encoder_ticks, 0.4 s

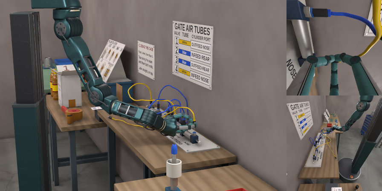R joints 30 23 58 57 -70 -51, 649 -103 102, 94 33 1, 16 -47 87, 5, tips 0 -6 147, 6 4 148, -16 9 152. Torso joints 752. Base. Camera 398 -2044 697, 1 97 -23, 100 -1 -1
2394,2313,2707,2699,1248,1466,5,0,-6,147,6,4,148,-16,9,152,752,0,0,2048

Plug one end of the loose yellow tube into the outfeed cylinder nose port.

2391,2329,2640,2714,1277,1423,33,0,17,130,-24,-14,117,26,-15,114,752,0,0,2048
